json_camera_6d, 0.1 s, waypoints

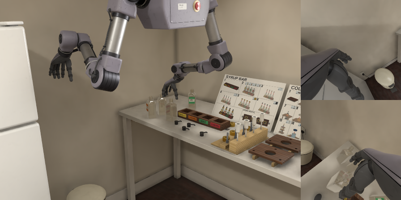R 128 -24 1910, 4 96 29, -73 -17 66, 88, tips 15 -5 124, 25 98 125, 5 99 126, -15 99 122, -38 96 106. L -422 -112 1480, 4 96 29, 66 20 -73, 96, tips 15 12 123, 26 -105 124, 5 -106 125, -16 -106 122, -40 -102 103. Base. Camera 703, -4 -96 -29
{"right": {"position": [0.128, -0.024, 1.910], "rotation": [-0.681, 0.238, -0.692, -0.731, -0.172, 0.661], "gripper": 0.088, "thumb": [0.015, -0.005, 0.124], "index": [0.025, 0.098, 0.125], "middle": [0.005, 0.099, 0.126], "ring": [-0.015, 0.099, 0.122], "little": [-0.038, 0.096, 0.106]}, "left": {"position": [-0.422, -0.112, 1.480], "rotation": [0.755, -0.215, 0.620, 0.655, 0.196, -0.729], "gripper": 0.096, "thumb": [0.015, 0.012, 0.123], "index": [0.026, -0.105, 0.124], "middle": [0.005, -0.106, 0.125], "ring": [-0.016, -0.106, 0.122], "little": [-0.040, -0.102, 0.103]}, "base": [0.000, 0.000, 0.000]}

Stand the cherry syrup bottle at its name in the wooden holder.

{"right": {"position": [0.129, -0.004, 1.917], "rotation": [-0.693, 0.232, -0.682, -0.720, -0.176, 0.672], "gripper": 0.080, "thumb": [0.015, 0.000, 0.124], "index": [0.024, 0.092, 0.125], "middle": [0.005, 0.095, 0.126], "ring": [-0.015, 0.094, 0.122], "little": [-0.037, 0.092, 0.108]}, "left": {"position": [-0.422, -0.112, 1.480], "rotation": [0.755, -0.215, 0.620, 0.655, 0.196, -0.729], "gripper": 0.096, "thumb": [0.015, 0.012, 0.123], "index": [0.026, -0.105, 0.124], "middle": [0.005, -0.106, 0.125], "ring": [-0.016, -0.106, 0.122], "little": [-0.040, -0.102, 0.103]}, "base": [0.000, 0.000, 0.000]}
